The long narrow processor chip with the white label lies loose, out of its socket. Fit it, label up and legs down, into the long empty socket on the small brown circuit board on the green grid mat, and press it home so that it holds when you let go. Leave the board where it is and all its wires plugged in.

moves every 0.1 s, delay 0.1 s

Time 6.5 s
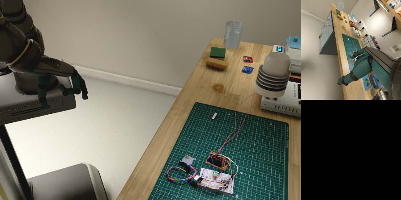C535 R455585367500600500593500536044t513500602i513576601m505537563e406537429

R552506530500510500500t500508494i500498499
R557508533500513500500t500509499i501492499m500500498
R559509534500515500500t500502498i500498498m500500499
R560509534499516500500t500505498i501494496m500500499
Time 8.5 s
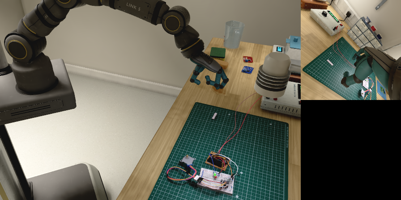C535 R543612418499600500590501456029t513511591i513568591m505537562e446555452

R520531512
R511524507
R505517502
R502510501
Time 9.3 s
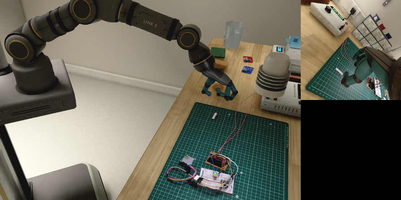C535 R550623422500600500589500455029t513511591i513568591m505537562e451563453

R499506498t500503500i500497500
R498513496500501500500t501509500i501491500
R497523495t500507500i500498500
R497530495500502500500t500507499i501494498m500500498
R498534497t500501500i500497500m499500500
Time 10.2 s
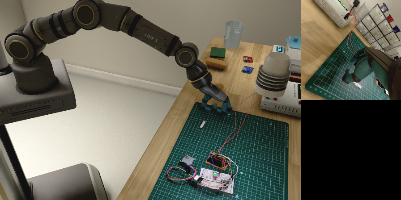C535 R549638420500600500588500453016t513519590i514557591m505537563e454567453

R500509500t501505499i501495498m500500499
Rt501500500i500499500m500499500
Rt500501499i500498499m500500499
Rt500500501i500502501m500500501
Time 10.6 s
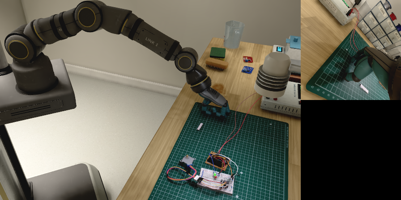C535 R549641420500600500588500453011t514522590i515555591m505536562e454568453

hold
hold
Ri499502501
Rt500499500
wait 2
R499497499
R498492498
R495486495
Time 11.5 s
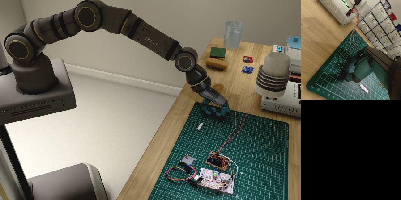C535 R549640420500600500588500453012t514522591i514557592m505537563e454568453

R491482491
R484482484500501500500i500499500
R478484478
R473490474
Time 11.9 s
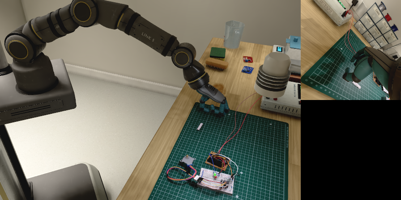C535 R545635416500600500588500452012t514522591i514557592m505536563e451562451

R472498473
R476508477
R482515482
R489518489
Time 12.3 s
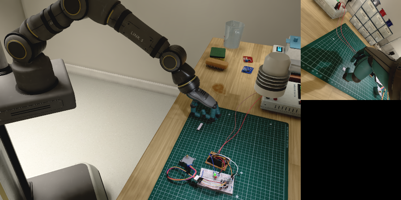C535 R537636408500600500588500452012t514522591i514557592m505536563e447557447

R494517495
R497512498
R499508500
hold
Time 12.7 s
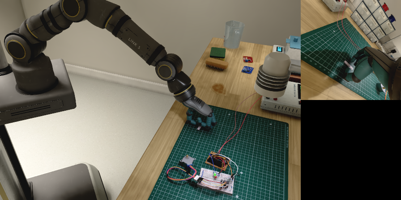C535 R536640407500600500588500452012t514522591i514557592m505536563e447558446

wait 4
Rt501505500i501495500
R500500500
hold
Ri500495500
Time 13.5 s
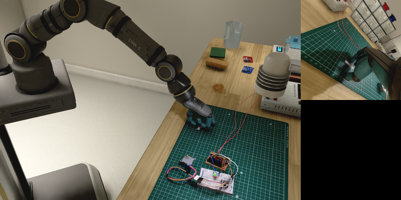C535 R536640407500600500588500452007t515525591i515553592m505536563e448558446

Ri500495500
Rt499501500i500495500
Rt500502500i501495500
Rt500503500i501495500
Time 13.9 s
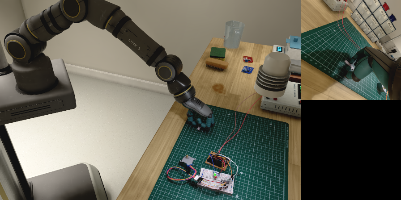C535 R536640407500600500588500452003t515527591i515548592m505536563e448558446

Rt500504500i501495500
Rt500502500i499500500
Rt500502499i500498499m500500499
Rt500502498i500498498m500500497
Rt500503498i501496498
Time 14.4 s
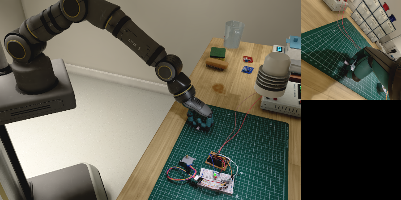C535 R536640407500600500588500452000t515529590i516545592m505537561e448558446

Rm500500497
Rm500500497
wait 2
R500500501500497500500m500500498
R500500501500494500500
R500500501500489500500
